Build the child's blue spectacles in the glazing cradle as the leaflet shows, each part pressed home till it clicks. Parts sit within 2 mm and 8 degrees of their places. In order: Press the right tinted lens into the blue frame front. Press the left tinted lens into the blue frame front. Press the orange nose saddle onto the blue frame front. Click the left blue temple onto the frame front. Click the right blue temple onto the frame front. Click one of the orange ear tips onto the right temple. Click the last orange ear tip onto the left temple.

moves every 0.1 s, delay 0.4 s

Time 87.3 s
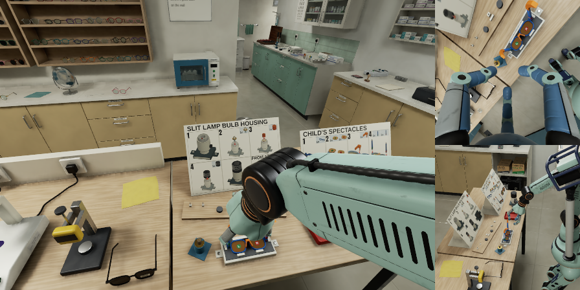C535 R515607318488593536520537409044t500470646i526515647m474515646e560513226

hold
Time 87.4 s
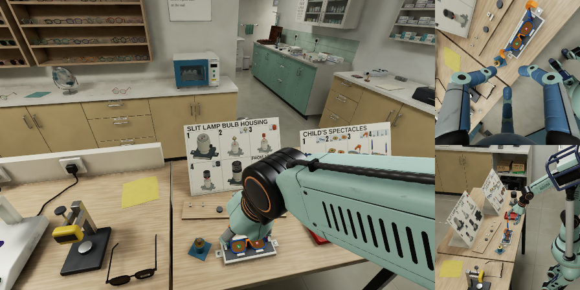C535 R515607318488593536520537409044t500470646i526515647m474515646e560513226

done
